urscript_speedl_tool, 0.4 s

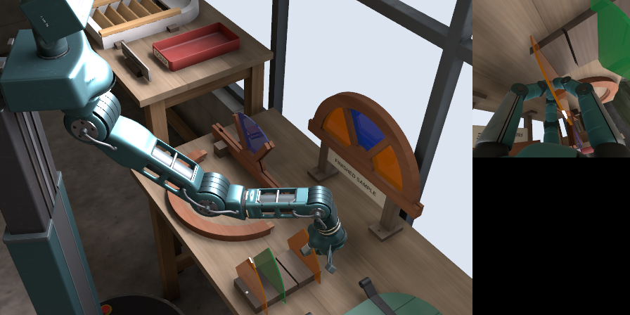R 201 1222 967, -22 92 32, -85 -34 40, 0, tips 0 -6 151, 10 6 153, -5 3 152. Base. Camera 1329, 0 67 74, 100 1 0

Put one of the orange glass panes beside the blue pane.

speedl(in_tool([-0.019, 0.032, -0.090, 0.00, 0.00, 0.00]), a=5)
rq_move(204)
set_thumb([0.000, 0.000, 0.000])
set_index([0.000, 0.000, 0.000])
set_middle([0.000, 0.000, 0.000])
set_base([0.000, 0.000, 0.000])
